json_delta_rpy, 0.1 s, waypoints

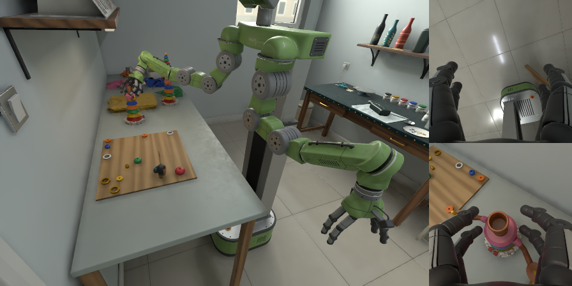R 616 -488 193, 54 46 -70, 62 -78 -3, 63, tips 18 -40 146, 18 39 147, -18 40 147, -18 -39 147. L 29 658 124, -2 19 -98, 93 -36 -9, 126, tips 18 74 147, 18 -74 147, -18 -74 147, -18 74 147. Base. Camera 556 833 664, -31 -77 -56, -94 35 4

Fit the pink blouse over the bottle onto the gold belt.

{"right": {"position": {"x": -0.2, "y": 0.4, "z": 0.9}, "rotation": {"roll": 0.4, "pitch": 0.0, "yaw": -0.5}, "grip": 0.55, "thumb": {"thumb_x": 0.0, "thumb_y": -2.5, "thumb_z": 0.0}, "index": {"index_x": 0.0, "index_y": 4.1, "index_z": -0.1}, "middle": {"middle_x": 0.0, "middle_y": 4.8, "middle_z": -0.1}, "ring": {"ring_x": 0.0, "ring_y": -4.3, "ring_z": 0.0}}, "left": {"position": {"x": 0.3, "y": 0.3, "z": -0.2}, "rotation": {"roll": -0.1, "pitch": -0.1, "yaw": 0.0}}, "base": {"forward": 0.0, "left": 0.1, "turn_left": 0.0}}
